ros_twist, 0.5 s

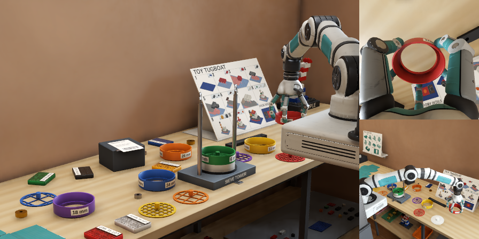R 583 -514 73, 0 0 -100, 100 -1 0, 106, tips 0 -63 146, 59 -19 147, 35 49 147, -35 49 147, -59 -19 147. Base. Camera -638 1494 646, 65 -72 -25, -74 -67 0

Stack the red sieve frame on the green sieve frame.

twist: {linear: {x: -0.029, y: 0.166, z: 0.150}, angular: {x: 0.00, y: 0.00, z: 0.00}}
gripper: {position: 0.092}
thumb: {thumb_x: 0.000, thumb_y: 0.000, thumb_z: 0.000}
index: {index_x: 0.000, index_y: 0.000, index_z: 0.000}
middle: {middle_x: 0.000, middle_y: 0.000, middle_z: 0.000}
ring: {ring_x: 0.000, ring_y: 0.000, ring_z: 0.000}
little: {little_x: 0.000, little_y: 0.000, little_z: 0.000}
cmd_vel: {linear: {x: 0.000, y: 0.000}, angular: {z: 0.000}}
